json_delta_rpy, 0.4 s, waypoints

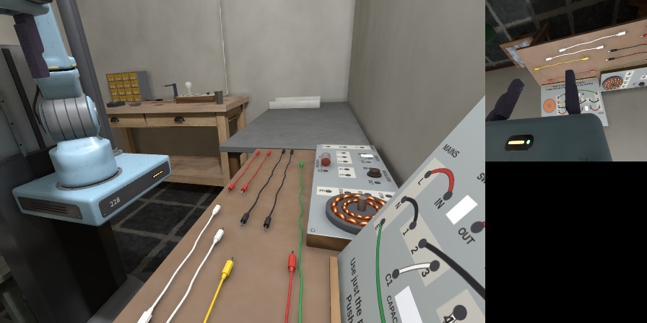R 380 -257 326, 0 0 -100, 0 100 0, 72. Base. Camera 693 -458 304, -31 88 -35, 95 31 -7

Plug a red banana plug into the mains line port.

{"arm": {"position": {"x": 0.0, "y": 0.8, "z": 0.4}, "rotation": {"roll": -0.1, "pitch": 0.0, "yaw": 0.0}}, "base": {"forward": 0.0, "left": 37.0, "turn_left": 0.0}}
